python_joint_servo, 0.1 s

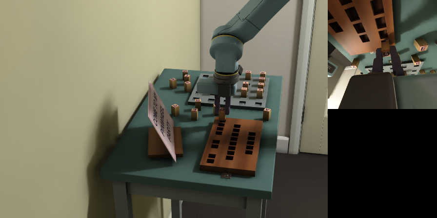R joints -9 37 4 102 -16 48 -89, 568 102 873, 0 0 -100, 100 1 0, 16. Torso joints 469. Camera 405 1307 1516, 24 -85 -47, -97 -25 -4
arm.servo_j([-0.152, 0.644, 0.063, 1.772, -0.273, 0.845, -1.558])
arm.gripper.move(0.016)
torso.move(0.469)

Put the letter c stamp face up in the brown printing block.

arm.servo_j([-0.152, 0.659, 0.063, 1.779, -0.268, 0.819, -1.548])
arm.gripper.move(0.006)
